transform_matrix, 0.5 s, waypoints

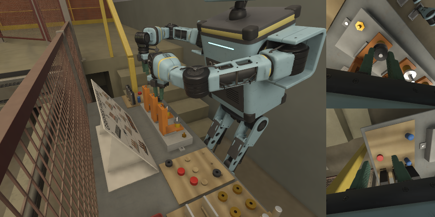R 361 -425 161, 0 0 -100, 0 100 0, 47. L 379 -162 97, 0 0 -100, -51 86 1, 27. Base. Camera 683 643 546, -32 -79 -52, -92 40 -4
right matrix: -1.000 -0.005 -0.005 0.361 -0.005 1.000 0.004 -0.425 0.005 0.004 -1.000 0.161; gripper: 0.047
left matrix: -0.863 -0.506 -0.005 0.379 -0.506 0.863 0.004 -0.162 0.002 0.005 -1.000 0.097; gripper: 0.027
base: 0.000 0.000 0.000

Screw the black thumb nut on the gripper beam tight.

right matrix: -1.000 -0.004 -0.006 0.361 -0.005 1.000 0.004 -0.425 0.006 0.004 -1.000 0.161
left matrix: -0.796 0.605 -0.012 0.378 0.605 0.796 0.007 -0.162 0.014 -0.002 -1.000 0.097; gripper: 0.000
